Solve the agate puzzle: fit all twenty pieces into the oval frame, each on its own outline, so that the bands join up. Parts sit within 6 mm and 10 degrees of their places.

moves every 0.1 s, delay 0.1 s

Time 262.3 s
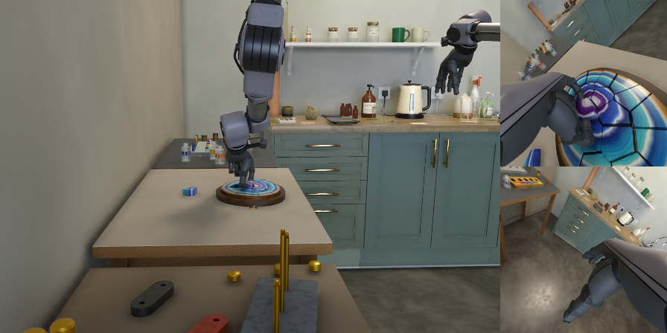C512 R656520644500600500494500600096t515488623i526605624m505606625r484606622l460602603e687477543 L495590601500600500487500401021t515478608i523429609m505455563r488457556l472460551e506493515

Lt500501500i500499500
hold
Lt500501500i500499500
L500499500t500501500i500499500
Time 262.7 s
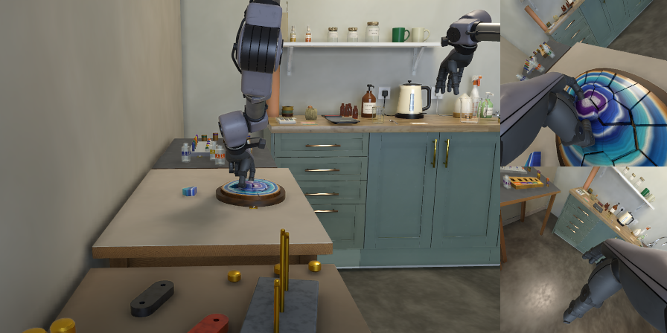C512 R656520644500600500494500600096t515488623i526605624m505606625r484606622l460602603e687477543 L495590601500600500484500401023t515479608i523427609m505455563r488457556l472460551e505493515

Lt500503500i500498500
Lt500503500i500498500
Lm500501505r500502504l500502504
Lm500502507r500501505l500501504
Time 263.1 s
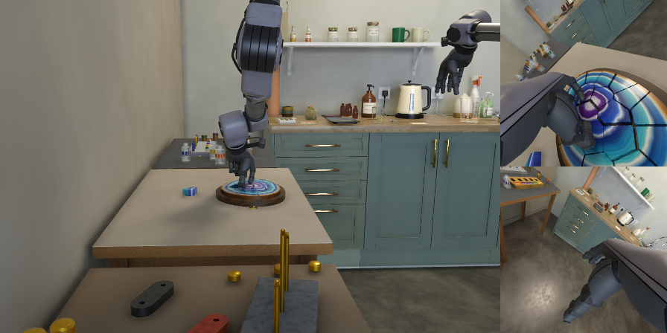C512 R656520644500600500494500600096t515488623i526605624m505606625r484606622l460602603e687477543 L495590601500600500484500401026t515481608i523426609m505455563r488457556l472460551e505493515

Lm500502508r500501505l500501506
L500497500m500500506r500501505l500501505
L500494500500501500500r500501505l500501504
L496492500500506500500m500499502r500501504l500501503
